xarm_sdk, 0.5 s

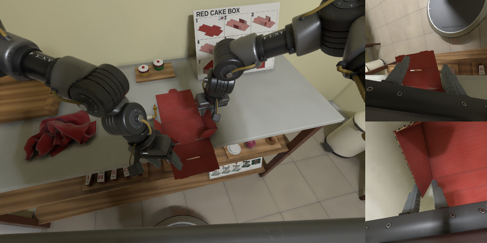R 563 -119 43, 23 5 -97, -19 98 1, 24. L 322 33 95, -16 -39 -91, 26 87 -42, 65. Base. Camera 123 -3 588, 59 -2 -81, -4 -100 0
right.set_servo_cartesian([562.8, -118.9, 43.4, 179.6, 13.9, -169.1])
right.set_gripper_position(185)
left.set_servo_cartesian([321.8, 33.2, 95.1, -155.0, -2.0, 162.7])
left.set_gripper_position(505)
base.move(0.0, 0.0, 0.0)

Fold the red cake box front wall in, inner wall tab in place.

right.set_servo_cartesian([564.6, -118.3, 44.6, 179.4, 10.5, -169.1])
right.set_gripper_position(2)
left.set_servo_cartesian([322.0, 33.2, 95.1, -155.0, -2.0, 162.7])
